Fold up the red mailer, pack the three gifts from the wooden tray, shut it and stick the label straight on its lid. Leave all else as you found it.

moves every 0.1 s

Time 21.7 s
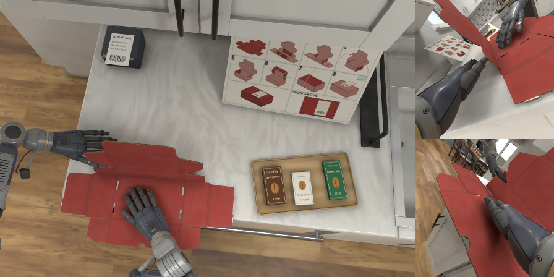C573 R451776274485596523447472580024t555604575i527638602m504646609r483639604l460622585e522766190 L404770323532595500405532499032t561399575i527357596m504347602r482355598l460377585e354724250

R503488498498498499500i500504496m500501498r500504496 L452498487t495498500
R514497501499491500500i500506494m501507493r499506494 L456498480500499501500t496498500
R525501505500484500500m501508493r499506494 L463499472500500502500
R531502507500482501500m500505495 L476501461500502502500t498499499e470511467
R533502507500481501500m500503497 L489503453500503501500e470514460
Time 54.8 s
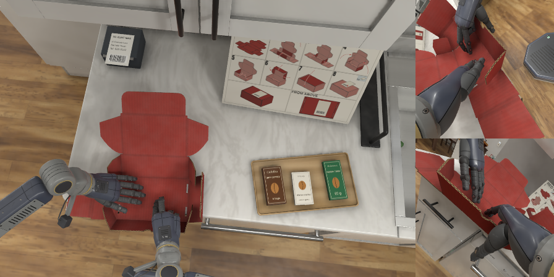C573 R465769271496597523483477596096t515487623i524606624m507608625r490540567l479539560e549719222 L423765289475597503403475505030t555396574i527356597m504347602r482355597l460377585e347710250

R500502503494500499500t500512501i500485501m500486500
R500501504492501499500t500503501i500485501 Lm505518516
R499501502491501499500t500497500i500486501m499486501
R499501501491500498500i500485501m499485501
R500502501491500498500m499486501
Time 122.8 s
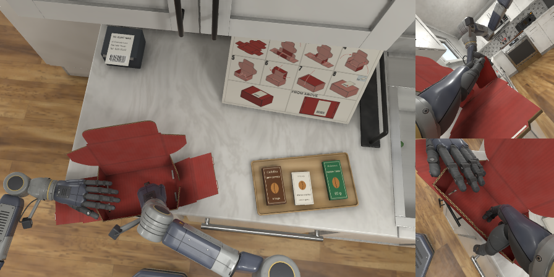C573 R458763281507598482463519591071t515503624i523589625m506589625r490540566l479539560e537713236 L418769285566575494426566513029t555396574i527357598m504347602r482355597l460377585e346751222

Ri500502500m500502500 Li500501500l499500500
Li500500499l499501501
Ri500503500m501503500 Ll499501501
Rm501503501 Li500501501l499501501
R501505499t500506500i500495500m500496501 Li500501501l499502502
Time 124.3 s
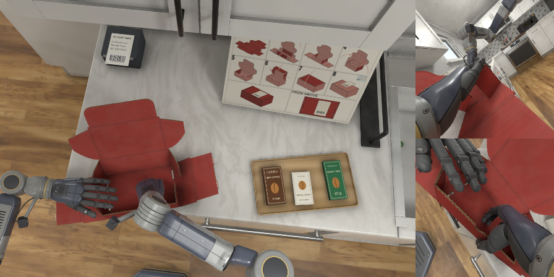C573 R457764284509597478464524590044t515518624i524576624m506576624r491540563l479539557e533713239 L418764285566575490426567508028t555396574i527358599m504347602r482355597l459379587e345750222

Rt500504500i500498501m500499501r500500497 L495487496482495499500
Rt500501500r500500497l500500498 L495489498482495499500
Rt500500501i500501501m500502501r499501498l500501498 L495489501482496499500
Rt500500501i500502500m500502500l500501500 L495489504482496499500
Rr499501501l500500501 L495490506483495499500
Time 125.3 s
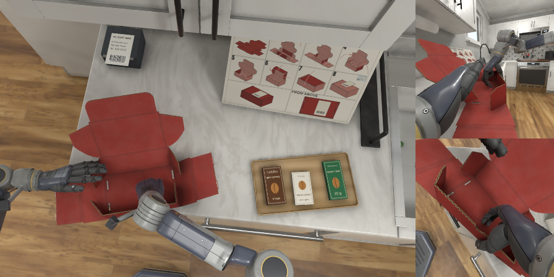C573 R457764284509597477464524590045t515515625i523574625m506576625r490541563l478540557e533713239 L412753288572556459431558456028t555396574i527359600m504347602r482355597l460377585e342745225

Rl501500501 L501500499500500500500
L501500500
Rt500501500i500504501l500500501 L497501498502500502500
Rt500499500i501506501m500504501r500500501l500500501 L485503491508500506500
R502504496t500497500i501508501m500506501r500500502l500500502 L474506485513500509500
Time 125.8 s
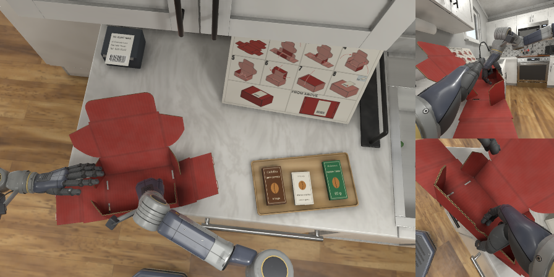C573 R457764284509597477464524590046t515514625i523574625m506576625r490541564l479540558e533713239 L408754286569563464428557461028t555396574i527359600m504347602r482355597l460377585e340745223

Rt500497500i501509501m500507501 L470507483515501510500e484496479
R502504496t500497500i500509501m500507501 L471508483516501511500e484495479
Ri500510500m500507500 L473508484516501511500
R501505498i501511500 L476510485515501510500
Rt500499500i501511500m501507501r500499500 L482515487515501510500
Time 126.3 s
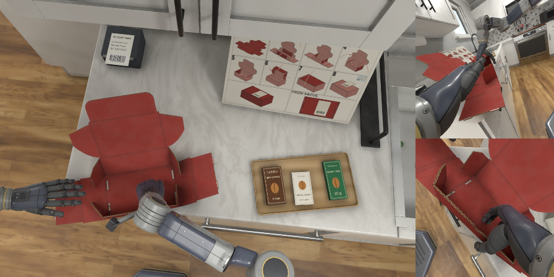C573 R457763283509597477464524590054t515510625i523577625m506581624r490541566l479540559e534712238 L392760278554583486417551478028t555396574i527359600m504347602r482355597l460377585e333744210

Ri501512500 L489519488515501511500
Ri501513500 L496522490515501511500e500507479
Ri501513500m501507501 L503521492513501509500
Rt500501499i501513500 L514515497508500506500
Ri501513500m500507501 L523509502
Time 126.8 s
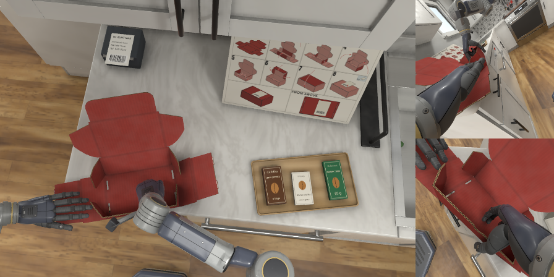C573 R457763283509597478464524590057t515510624i523581625m507583624r490540566l479540559e534712238 L394771275540591505409541489028t555396574i527359600m504347602r482355597l460377585e334749200

Rt499501500i501513501m500506502 L526504504
Rm500506502 L521501504500500500500
L512500502
Ri502512500 L500498500e497497501
Rm500504501 L484493497e493493497
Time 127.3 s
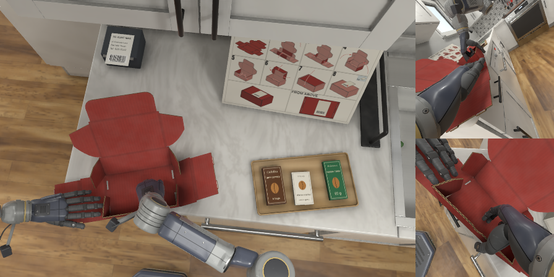C573 R457763284509597478464523590060t515510624i523584626m507584626r490540566l479540559e534712238 L399770276540591505409541489028t555396574i527359600m504347602r482355597l460377585e336750203

Rt500506500i501501500m500498500 L477486497497500498500e491492497
Rt501512499i500496500m500494499r500500497l500500498 L486479499491500494500e493491507
Rt501516498i500494499m500492498 L499476502486500491500e496491515
Rt501509499i500496500m500495499r500500497l501500497 L508476505485500490500e499492518
Rt500505500i500495500m500496500r500500497 L513479507485499489500e502494520
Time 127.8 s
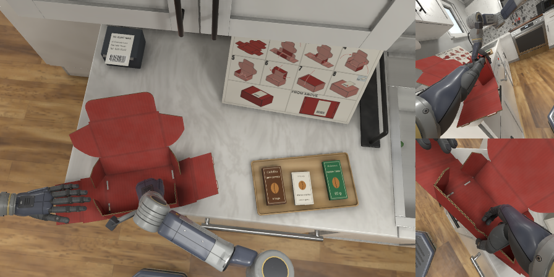C573 R457763284509597478464524590046t516518624i523581625m507577624r490540563l479540557e534712238 L397759277553584487416550479028t555396574i527359600m504347602r482355597l460377585e333745207

Rt500503500i500496500m500499500r500500497l501501498 L516486511484499489500
Rt500501500i500497500r500500497l500500498 L519492515484499490500
Rt500499500m500502500r500501498l500500498 L521495517485499490500
Ri500500501m500502501r500502499l500500499 L522496518485499489500
Rr500501501l500500501 L522497518485499489500
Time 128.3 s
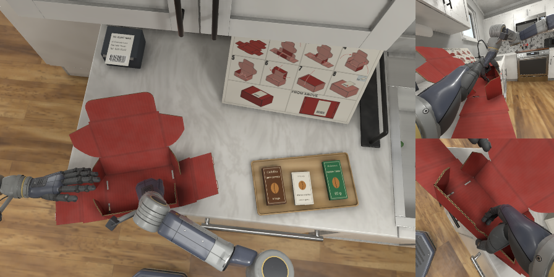C573 R457763284509597478464524590046t515517624i523579625m507578625r490541560l479540554e534712238 L408754285568564465427557462028t555396574i527359600m504347602r482355597l460377585e338745220

Rt500499501r500500502l500500502 L520497515487499491500
Rr500500503 L512498508493499495500
Rt500499500m500501500l500500502
Rr500500502
hold
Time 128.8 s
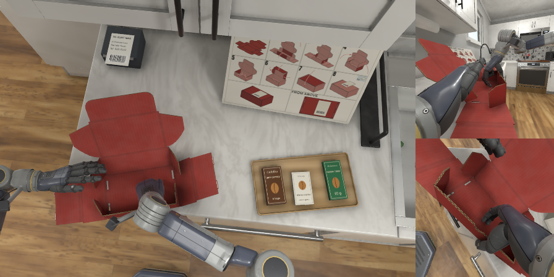C573 R457763284509597478464524590049t515516624i523579625m507579625r490541563l478540557e534712238 L412753288573556460431558456028t555396574i527359600m504347602r482355597l460377585e342746224

Rl501499501
Rr500500501
Ri501501500 L501501498
L501505496499500500500
L500508495498500500500e499501499
L500509495497500500500
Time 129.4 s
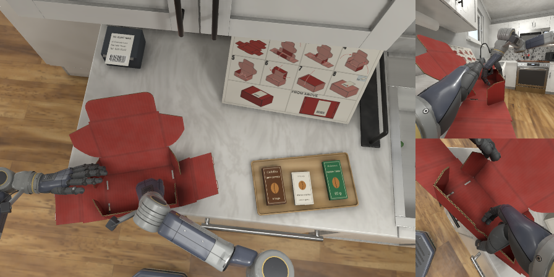C573 R457763284509597478464524590049t515516624i523579625m507579625r491541564l479539558e534712238 L412756286572555459431557455028t555396574i527359600m504347602r482355597l460377585e342746223

L500509495500500500500
L502510493506500501500
L503512492511501503500l498501501
L504513492514501503500
L503514493514500503500l497502502
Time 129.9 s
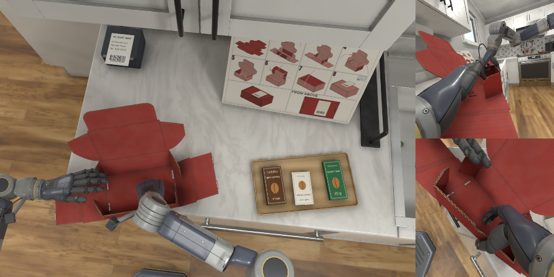C573 R457763284509597478464524590049t515515624i523579625m507579625r491541564l479539558e534712238 L412761284572563470430563466028t555396574i527359600m504347602r482355597l461374581e343750219

L503514493514500504500e500505490
L503514494515501504500l497503504e500504491
L503514495515501504500e502506491
L503513496512500503500l498504505e502506493
L502509498505500502500l498505507e501503497
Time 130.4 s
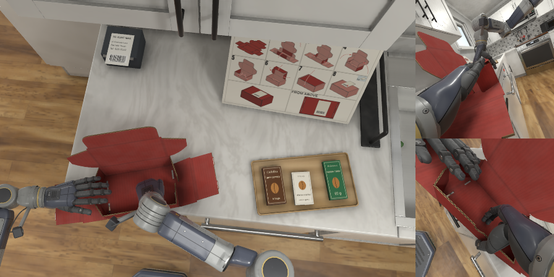C573 R457763284509597478464524590049t515515624i523579625m507579625r491541564l479539558e534712238 L413767282568572489427567483028t555396574i527359600m504347602r482355597l460374581e343753213

L501505499l498506507
Ll498506508
Ll499508510
Ll499508509
Ll498509509
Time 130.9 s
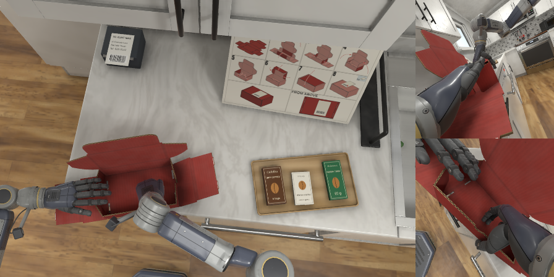C573 R457763284509597478464524590049t515515624i524580625m507579625r491541564l479539558e534713238 L413767282568572490427567484028t555396574i527359600m504347602r482355597l461376584e343753213

Ll497509509
Ll497507506
Ll496506506
L501504500498501502500
L501504501500502503500
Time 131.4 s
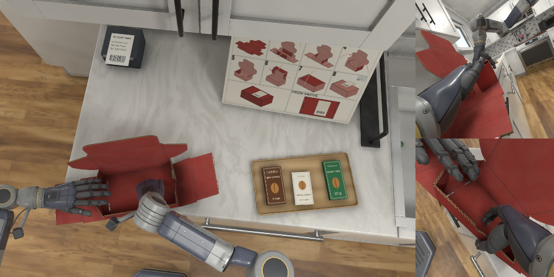C573 R457763284509597478464524590049t515515624i524580625m507579625r491541564l479539558e534713238 L413767282568573490427567486028t555396574i527359600m504347602r482355597l460377586e343753213

L502505502501502503500
L504506501502500502500l497506505
L505506500503499502500l497505505
L506507500503499502500l497505504
L505506500501499502500
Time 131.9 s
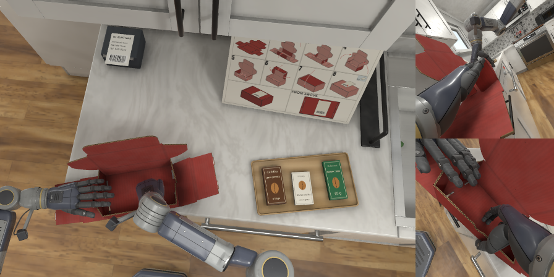C573 R457763284509597478464524590049t515515624i524579625m507579625r491541564l479539558e534713238 L415768283567574497426566492028t555396574i527359600m504347602r482355597l459378586e344754212

hold
L501504500498500501500
Ll499505505
hold
L501504499499500501500l500505505
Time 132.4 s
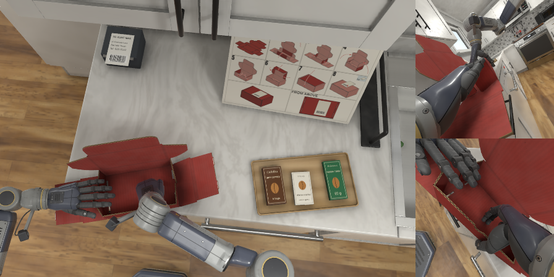C573 R457763284509597478464524590049t515515624i524579625m507579625r491541564l479539558e534713238 L415769283567575498426566492028t555396574i527359600m504347602r482355597l459378586e345755212

L502505499500500501500
L503506500501499501500i500499498l500504505
L503508501504498502500i500498497
L503509502505498502500i501498497l500503504
L503510502504499502500i501498497l500503503
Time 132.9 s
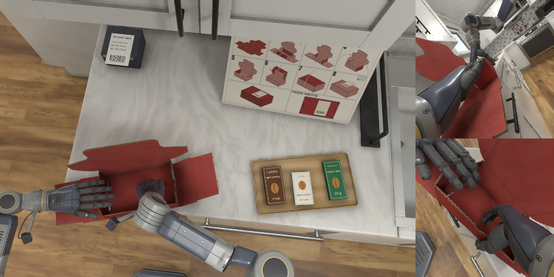C573 R457763284509597478464524590049t515515624i524579625m507579625r491541564l479539558e534713238 L415770284567574506426567496030t555396574i525356597m504347602r482355597l460378587e346757210

Rt500496500i500503501m500504500 L503510502503500502500i502499498
Li502500499l500503503
Ri500502500m500503500r499500502l500500502 Li502503502l500502502
Rt500498500i501504500m500503500 Li503503502
Ri501504501m500503501l500500501 Li503504502
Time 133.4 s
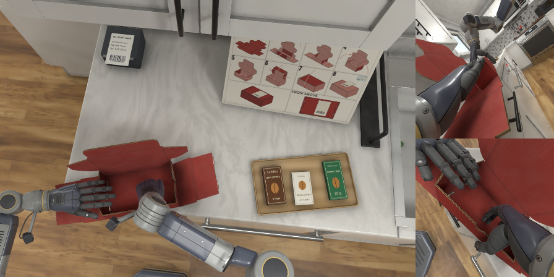C573 R457763284509597478464524590054t515512624i523580624m507581624r490541566l479539560e534713238 L415770285567574508426567497030t555396574i525354595m504347602r482355597l461378586e346757210

Rt500493500i501511501m500509501 L504507499l499502502
R502505496i501513501m500511501 L505506498498501503500i504502499l499502502
R502505495i501515500m499512500 L505503499497500502500i502500498
R502505495t500497500i501515499m499511500 L505503500497500501500i501499498
Ri501514499 L504503501497500501500
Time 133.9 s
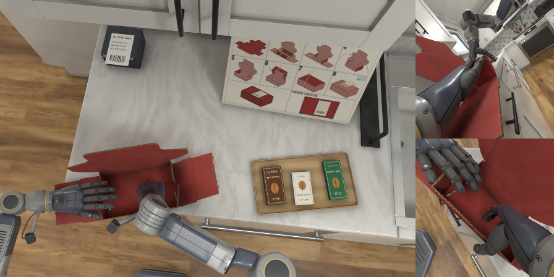C573 R457763282509597478464524590068t515505624i523586625m506590624r490541566l479539560e534713238 L417771284566575506426567497029t555396574i529356593m504347602r482355597l460376584e347757210

R501506498i501513499m500507501 L504503501i499500501
Rt500501500i501513499m500506501 L504503501l499504504
R501506499t500501500
Rm500505501 Li499501502l499504504
Ri502512499m500504501 Ll499504505
Li499501503
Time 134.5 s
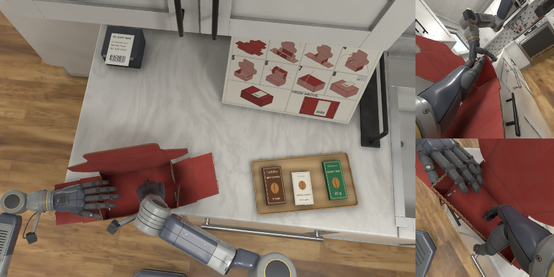C573 R458763282509597478464524590071t515505624i523590625m506591625r490541566l479539560e535713238 L418771284566575506425567496030t556396574i527356594m504347602r482355597l460377585e347757210

Ri502509499m501503501
Li499502503l499504504
Rt500504500i501503499m500500501 Li500502503l499503503
Rt500510501i500496501m500496500r500500498l500500498 Li500502503
R500507499t500516500i499491501m500494499r500500497l501500497 L501505501499500502500i500502504
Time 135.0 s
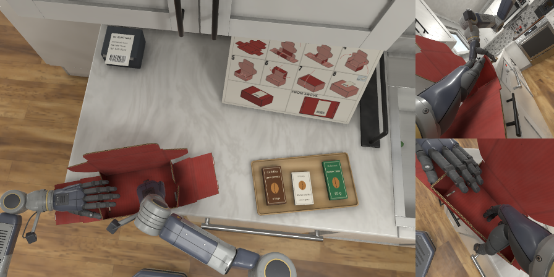C573 R458763283508597479464523590070t515508624i524595625m506590626r490541566l479539559e535713238 L418770284566574506426567496031t556396574i526355594m504347602r482355597l460377585e347757210

R500507499t500515499i499490501m500494499 L501506502501500502500
R500507499t501513498i499489500m500493499r500500497l501501497 L502506502502500502500i502504505l498504504
R500507499t501510499i500488500m500494500r500500497 L503507502503500502500i503505506
Rt500505500l500500498 L503508502504500502500i504505506
R501507497t500501500i500492500m500499500r500500497l500500498 L503508501503500502500e499499500
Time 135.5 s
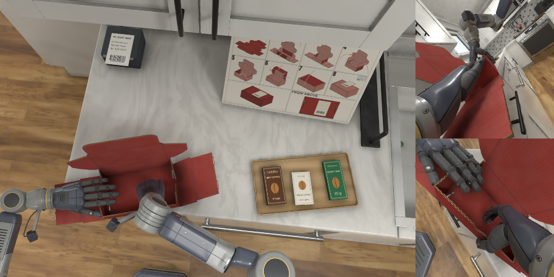C573 R457763284508597478464523590048t515520624i524586625m506580625r490540561l479540555e534713238 L418770287567574511426567499030t556396574i523356596m504347602r482355597l460377585e347757211

Rt500499500i500497500m500502500l500500498 L503508500502500503500i505503503
Rt500498500r500501498l500501499 L502507499501500503500i506504504
Rt500497501i500500501m500502501r500501500
Rm500502501r500501502l500500501 L503507499i506503504l500504504
Rt500498500l501500502
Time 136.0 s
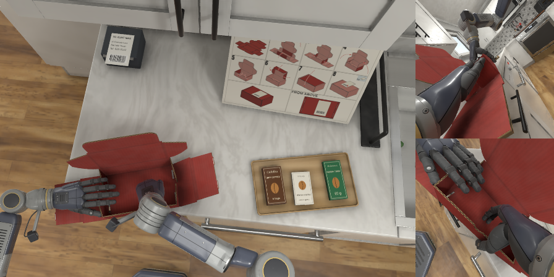C573 R457763284508597478464523590053t515515624i524584625m506582625r490541559l478540554e534713238 L418771287566574513426567500030t556396574i526356596m504347602r482355597l459377585e347757211

Rm500501500r500500503l501499503 Li506504504
Ri500501500 Li506504504
Rt500501500i500499500m500499500r500499502 Ll500503504
Rr500499502l500500501 Lt499500500i504504504
R502504497l500500501 Ll500503504
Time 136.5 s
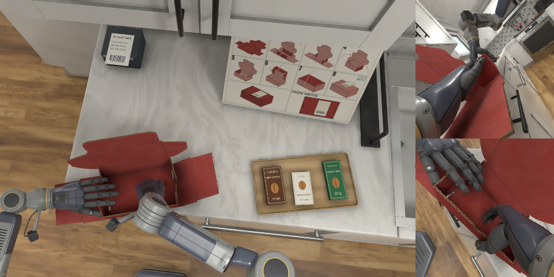C573 R457763284508597478464523590054t515515624i523584625m506582625r490540563l479539557e534713238 L418771287566574512426567500030t556396574i528356596m504347602r482355597l460377585e347757211

R502499496l500500501 Lt498499501i503505505
R502489494e500491502 Li503504505
R502471492t500495500i500499500m500502500r500500501l500500501e501481503 Li502504505l500505505
R503458492500499500500t500494500i500501500m500503500r500500502l500500502e504478501 Lt499500500
R507454492502497501500e506480498 Lt499500500i502505505
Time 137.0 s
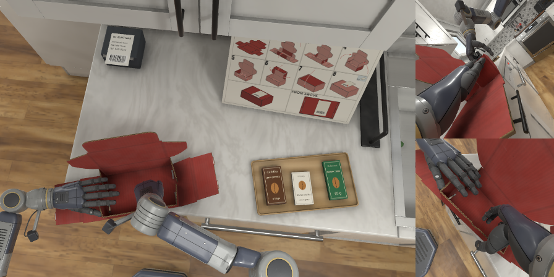C573 R458752281509597477464525590056t515512624i524583625m506583625r490540565l478539558e535706239 L418770287566574512426567500030t556396575i528356597m504347602r482355597l460377585e347757211

R507467495502497501500e506486497 Lt498499500
R504486498e502494499
Re500500500 Li502504504
Li502503503
Lt499500500i502502503
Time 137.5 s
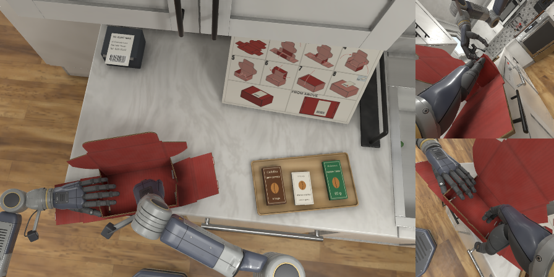C573 R459743280509597479461523589059t515510624i524584625m506584625r490540566l478539560e537703238 L418771287566574512426567500029t556396574i527358598m504347602r482355597l460377585e347756211

R501500499 L500499499500500500500
hold
Lt498499500
Li500501502
hold
